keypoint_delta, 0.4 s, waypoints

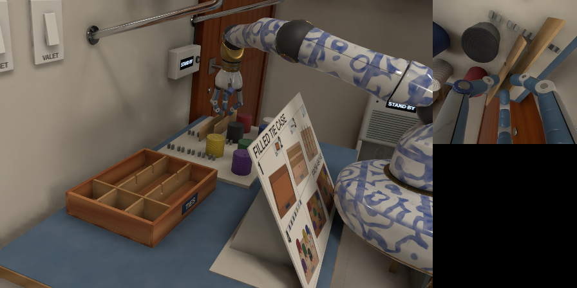R 71 417 1301, -1 98 20, -88 -10 45, 21, tips 0 -18 147, 16 9 146, -16 9 147. Base. Camera 1337, 4 39 92, 100 -10 0

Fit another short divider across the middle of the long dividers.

R511507539500500504489497502i500500500m500500500 B500500500
